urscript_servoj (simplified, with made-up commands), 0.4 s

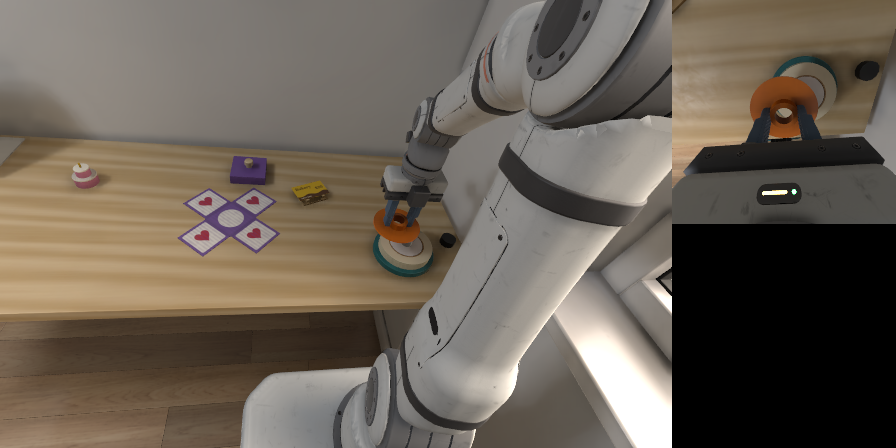R joints 13 3 127 1 49 -13, 418 -79 108, 0 1 -100, -1 -100 -1, 37. Torso joints 397. Camera -52 179 579, 68 -18 -71, -12 -98 14
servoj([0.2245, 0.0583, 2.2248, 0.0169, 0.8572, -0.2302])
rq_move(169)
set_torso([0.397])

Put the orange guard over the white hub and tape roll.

servoj([0.3217, 0.1005, 2.2213, 0.0061, 0.8168, -0.3214])
rq_move(191)
